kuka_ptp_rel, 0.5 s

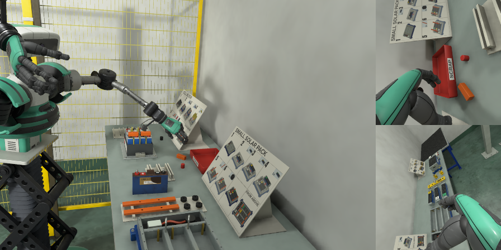R joints 70 120 -12 128 96 -84 144, 334 -406 568, 90 24 -36, 8 -91 -41, 96, tips 15 -12 123, 21 106 124, 4 106 125, -13 107 122, -28 104 102. L joints 92 55 -107 92 39 -40 18, 629 304 113, 35 49 -80, -81 59 0, 73, tips 15 -2 124, 24 -91 125, 7 -90 125, -10 -40 66, -22 -39 59. Torso joints 321. Base. Camera 663 -1151 700, 1 95 -33, 100 2 7

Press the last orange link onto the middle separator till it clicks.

R: PTP_REL {A1 0.13, A2 -0.02, A3 -0.53, A4 0.23, A5 -0.24, A6 0.24, A7 0.11}
L: PTP_REL {A1 -6.39, A2 -7.33, A3 -0.58, A4 -10.84, A5 -5.53, A6 3.41, A7 6.71}
L: GRIP(73.4)
SET_torso({t1 1.7})
